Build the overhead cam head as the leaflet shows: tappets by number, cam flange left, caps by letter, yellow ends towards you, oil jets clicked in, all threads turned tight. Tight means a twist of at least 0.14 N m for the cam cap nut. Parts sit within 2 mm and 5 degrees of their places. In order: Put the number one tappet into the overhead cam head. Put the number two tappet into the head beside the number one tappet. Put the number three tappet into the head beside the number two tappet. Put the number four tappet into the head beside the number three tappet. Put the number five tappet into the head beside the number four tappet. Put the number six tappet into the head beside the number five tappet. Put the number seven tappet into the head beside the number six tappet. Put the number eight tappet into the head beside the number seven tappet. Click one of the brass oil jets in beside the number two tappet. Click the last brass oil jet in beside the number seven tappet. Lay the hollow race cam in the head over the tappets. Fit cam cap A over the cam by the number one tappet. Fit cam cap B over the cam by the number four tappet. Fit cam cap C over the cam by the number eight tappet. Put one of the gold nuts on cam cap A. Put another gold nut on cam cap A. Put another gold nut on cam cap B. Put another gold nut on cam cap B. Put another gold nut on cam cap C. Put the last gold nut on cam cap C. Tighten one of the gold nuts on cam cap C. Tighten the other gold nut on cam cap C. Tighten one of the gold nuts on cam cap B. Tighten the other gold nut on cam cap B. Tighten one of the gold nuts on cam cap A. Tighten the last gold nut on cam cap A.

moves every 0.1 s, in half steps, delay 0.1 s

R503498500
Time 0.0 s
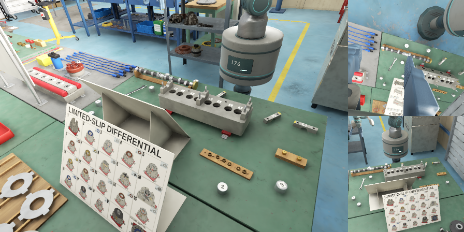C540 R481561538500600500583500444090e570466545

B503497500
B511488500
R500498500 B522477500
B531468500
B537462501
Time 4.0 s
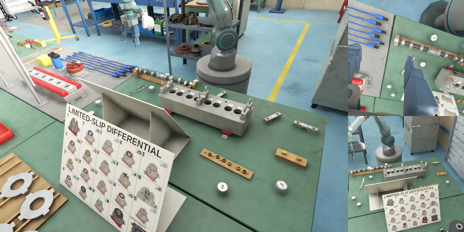C540 R441604530501600500583499444090e530508537

hold
hold
hold
hold
R507492490500510500500
R512490479500522500491
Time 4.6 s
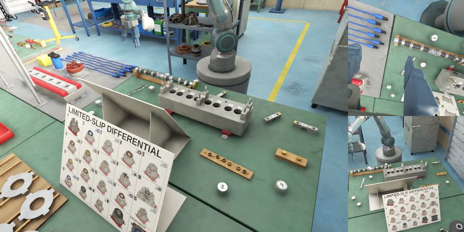C540 R441605530501600500583499444090e531510537

R518506460500542500500
R523528447500558500477
R525540438501566502500
R526540437498570501487
R526540440498570501500
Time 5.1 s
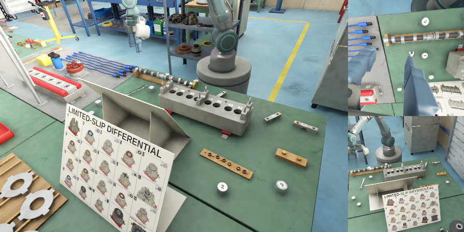C540 R446609519501600501553501415067e532510534

R524540441498568501489
R524540441498568501500
R525540443498570501500
R524542444498570501500
R523548447498566501500
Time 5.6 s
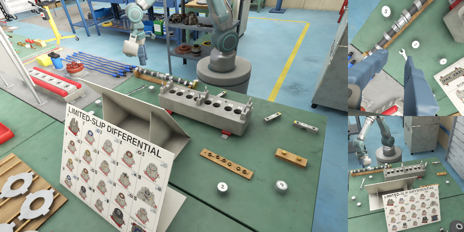C540 R452621502500600501489501401043e530511528

R520562456498556501500
R518574467498544501500
R512566482498526501500
R505548494
R504524499
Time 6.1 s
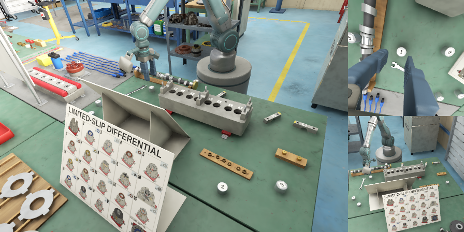C540 R456638492501600501445501416043e524515521

hold
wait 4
R503496500
hold
R503496500
hold
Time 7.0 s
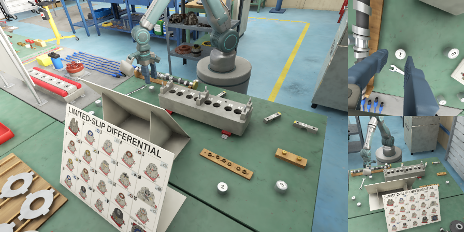C540 R456642491500600500445500416043e522516521

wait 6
R503516500
R501534502
R500544500
R500542500
R504536502
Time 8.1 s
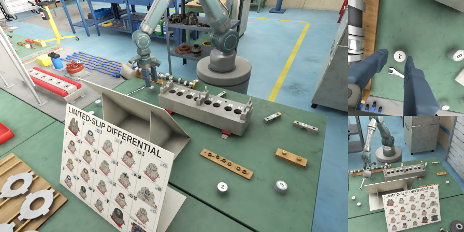C540 R456649491500600500445500416043e517519519

R505526504
R504514502
hold
hold
R503496500
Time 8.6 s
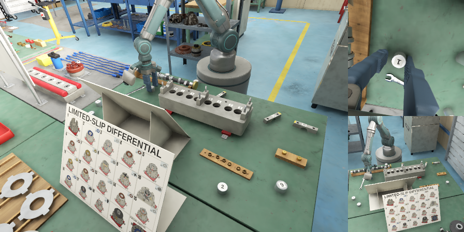C540 R456655492500600500445500416043e515520518

R503496500500500500481
hold
hold
hold
hold
hold
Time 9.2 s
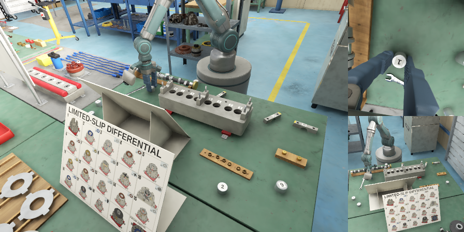C540 R456655492500600500445500416031e515520518

R503494500501500502492
R501476502
R503454500
R503424500
R504404499
R510396493
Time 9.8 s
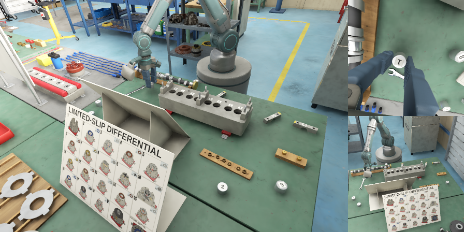C540 R456645492499600500445500416031e521517520

R518398484
R535406473499500498500
R549416462
R565436449
R575456439
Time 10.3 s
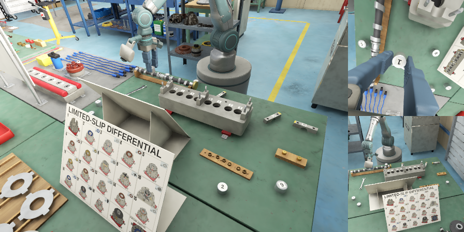C540 R463620486499600500445500416031e537509525

R581476435
R584488435
R586496434
R586498434
R585500433
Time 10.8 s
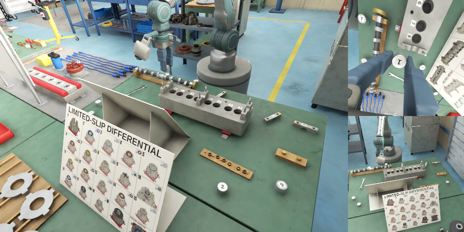C540 R484613469499600501445500416031e549506524

R585500433
R585498433
R585498433
R586500434
R586500434
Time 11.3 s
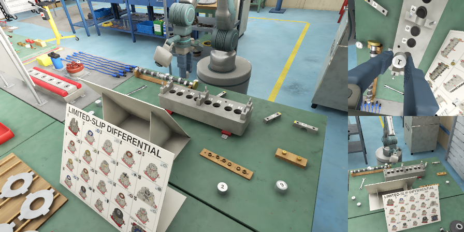C540 R509613449499600501445500416031e554506520

R585498433
R585498433
R585500433
R585500433
R585500433
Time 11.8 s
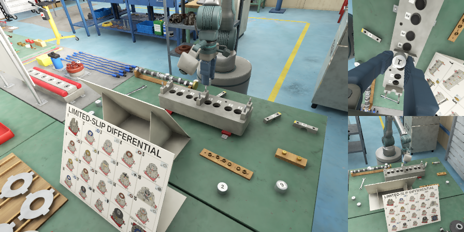C540 R529613432499600501445500416031e557508513

R583502434
R581512435
R576526438
R561552452
R541572468
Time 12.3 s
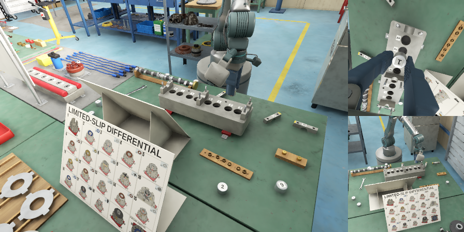C540 R551616414499600501445500416031e562512500

R520568483
R507550495
R501526502
R500508503
hold
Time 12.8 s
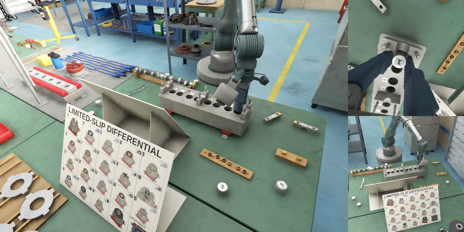C540 R557631409500600500445500416031e563517490

hold
hold
hold
R498496504
hold
hold
hold
R500498503
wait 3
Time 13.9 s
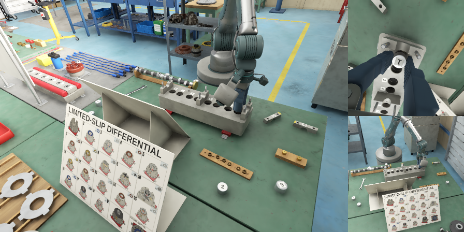C540 R557631409500600500445500416031e563517490

hold
R498502504
R499510506
R499512506
R500510503
R500512503
R500512503
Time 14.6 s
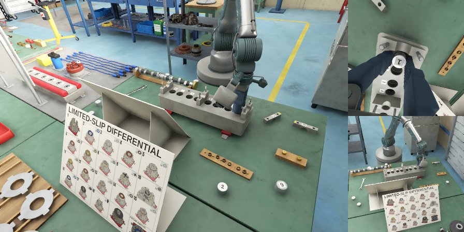C540 R557634410500600500445500416031e562517489

R500506503
hold
hold
R500496503500500500510
R500498503500500500507
hold
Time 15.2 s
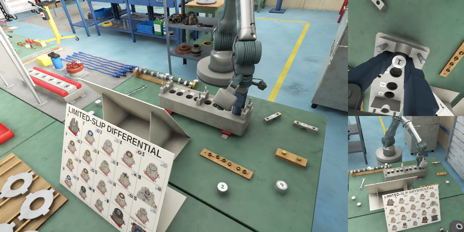C540 R557636410500600500445500416031e562518488

hold
R500494503
R498482501
R498464501
R497438500500502500500
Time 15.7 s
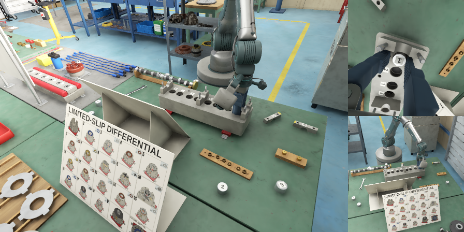C540 R557635410500600500445500416038e562518489

R497418495
R491410477497508500500
R483416458494514499500
R472442434490522497500
R465470417488528496500
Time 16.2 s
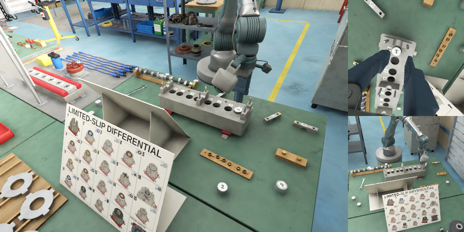C540 R554615405500600498440498420038e562515494

R460496406488530496500
R460510406486530498503
R461516407485532496500
R461516407485532493504
R461516407485532493500
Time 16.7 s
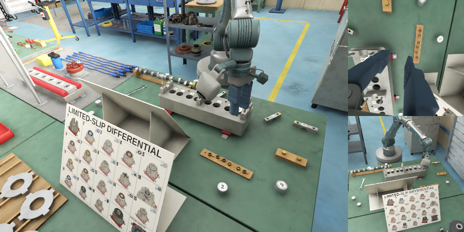C540 R544613380501599487421493440039e557524479

R461518407485530493500
R461518407485530493500
R461520407484530492500
R462526409484530492500
R463534413486528490500
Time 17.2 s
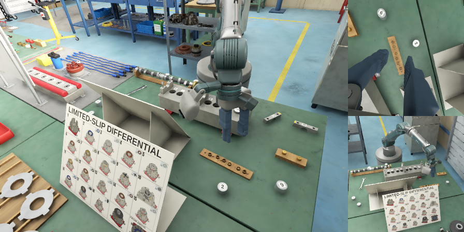C540 R534618354503597475406494466042e550541463

R468552424489524491500
R473570438490522493500
R481584457491516494500
R489588474493508497500
R495574489494504499500
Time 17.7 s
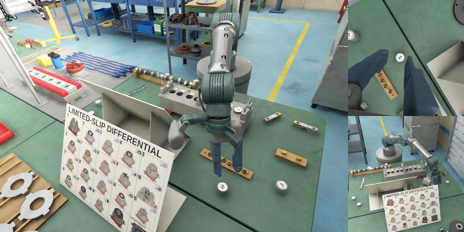C540 R526634335504594467401500487042e545564450

R499550498
R500524503
hold
hold
hold
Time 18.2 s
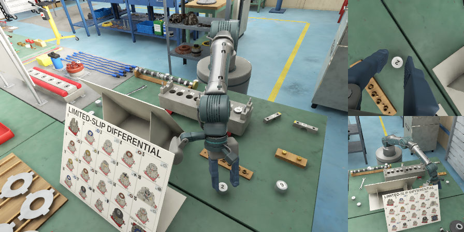C540 R526646333504593464401500488042e544568448

hold
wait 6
R501514504
R502530506
R503534505
R503524505
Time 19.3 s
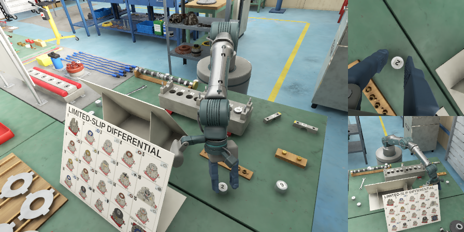C540 R526651333504593464401500488042e544569447

R503514505
hold
R500496503
hold
R500496503500500500482
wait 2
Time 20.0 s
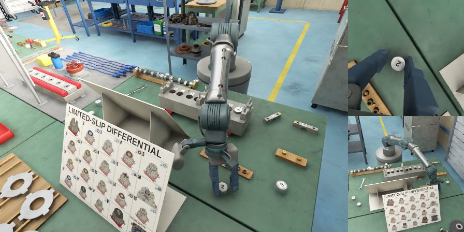C540 R526654334504593464401500488042e544570447

hold
hold
hold
R500494503500500500492
R500476503
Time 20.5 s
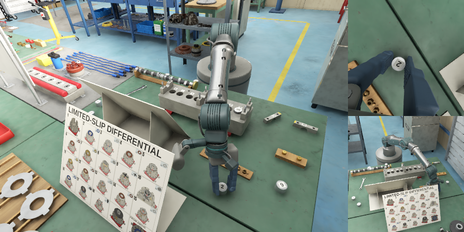C540 R526654334504593465401500488031e545570447

R499452506
R503422515500498500500
R508408529500492500500
R515414553503484500500
R520434577504478499500
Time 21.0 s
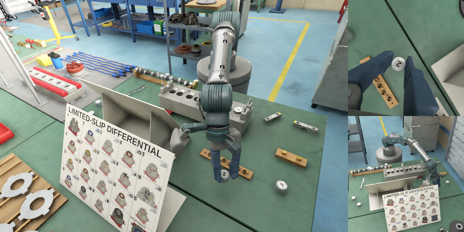C540 R528635339506594465402499482031e546556453

R523458591503472500500
R527478601503470500500
R530490604506468501500
R530490604506468501500
R530490604504468499500
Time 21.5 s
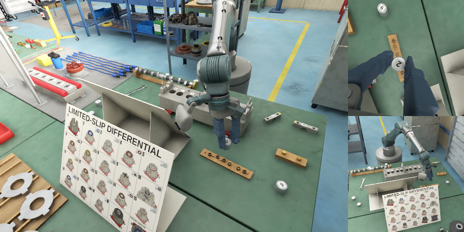C540 R535630362513594469409499458031e548537467

R529490607502468499500
R529492607502468499500
R529492607502468499500
R530492604500466497500
R530490604500468497500
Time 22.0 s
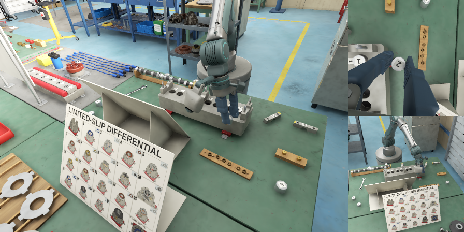C540 R543628390521594474425499433031e551521485

R530490604500468497500
R527494596500470497500
R518506570500480497500
R509518540500488497500
R504516517
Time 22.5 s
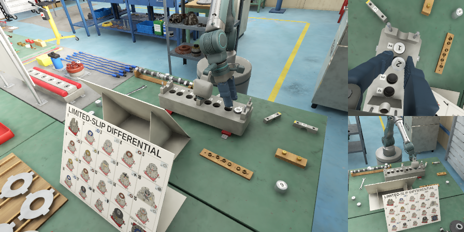C540 R550628413529593479443499418031e554513500

hold
R501498504
hold
hold
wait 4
R503504500
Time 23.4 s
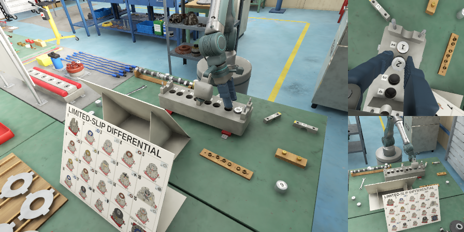C540 R550630414530593480445500417031e553513500

R502510499
R500512500
R500510503
R500510503
R501510502
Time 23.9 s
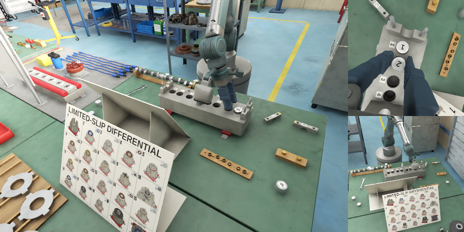C540 R550633414530593480445500417031e553514498

hold
hold
hold
hold
R500498503500500500510
R500498503500500500507
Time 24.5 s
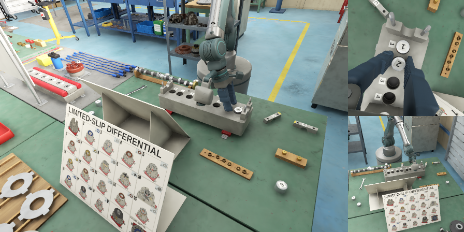C540 R550634414530593480445500417031e553514497

hold
hold
R498494501
R497482500
R494464499
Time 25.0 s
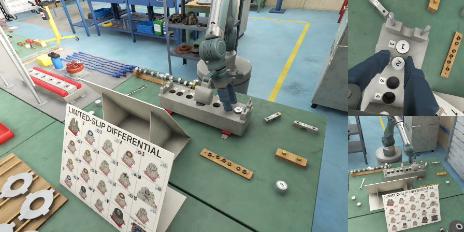C540 R550634414530593480445500417038e553514497

R482438496
R467422494500502500500
R441426503503508500500
R417442515506514501500
R403468525506518501500
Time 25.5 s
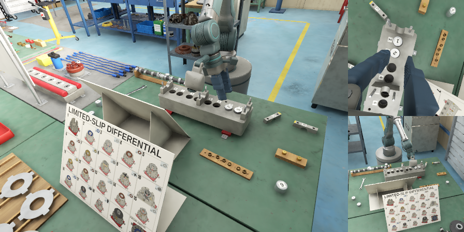C540 R537616414528594480440501420038e551511504

R396490533507522503500
R393500537507522503500
R393502539507522503500
R393502539506524505500
R395502538506524505500
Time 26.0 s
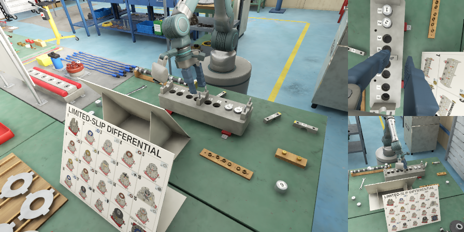C540 R512615422524595480426504432038e544512506

R395502538505522504500
R393504539505522504500
R393504539505524504500
R395502538505524504500
R395502538505524504500
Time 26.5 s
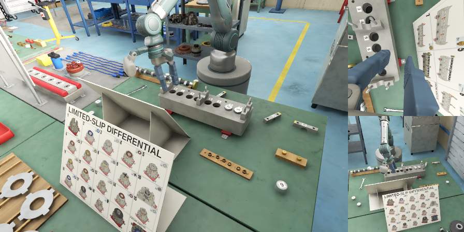C540 R483616432517597480413506450038e534515507

R395502538506524505500
R396502540505524504500
R396502540503524505500
R395502538503524505500
R396500537503522505500
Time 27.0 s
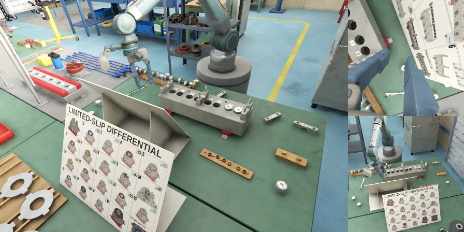C540 R451617444510598481404505474038e518522507

R396502537503524505500
R396502537502526506500
R394506531499528506500
R394510524497534507500
R394514517496540508500
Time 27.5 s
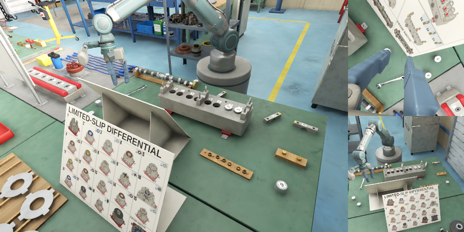C540 R424618452503598481400502496038e505531507

R394518509493544507504
R395524501489548508500
R401532492486550508500
R410544483484546509500
R421556475486538508500
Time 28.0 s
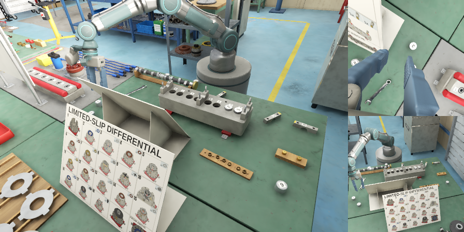C540 R396625453489596474408499538042e490546507

R438570468489528505500
R455576464492518506500
R474566467495510503500
R490546475
R500522486
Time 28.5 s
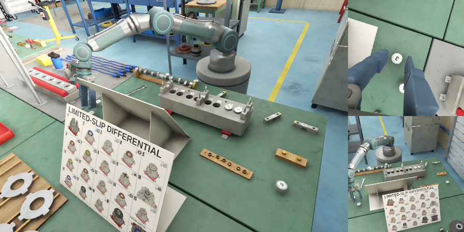C540 R381645445481594471417500555042e480567502

hold
hold
hold
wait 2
R506498501
R507496500
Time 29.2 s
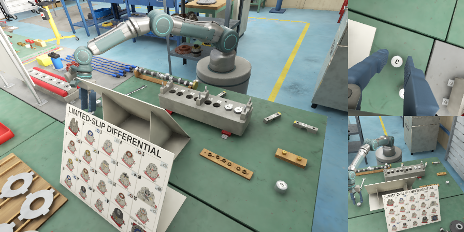C540 R381646444480593470417500555042e480568502

hold
R504496499
hold
hold
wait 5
R504508499
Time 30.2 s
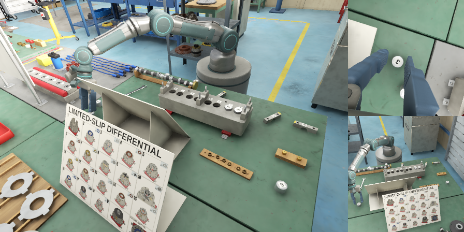C540 R382646444480593470417500555042e480567502

R504520499
R504526499
R504522499
R506518498
R507514500
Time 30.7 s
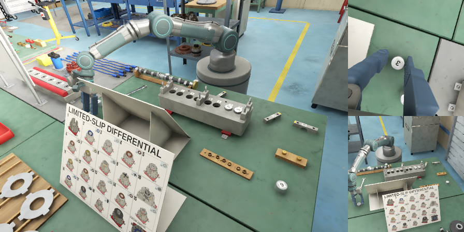C540 R382652443480593470417500555042e479569501

R504508502
R503500500
hold
hold
R504496502500500500482
hold
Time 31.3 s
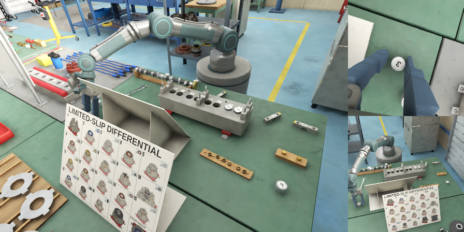C540 R383654443480593470417500555042e479569501

hold
hold
hold
hold
R503494500500500500492
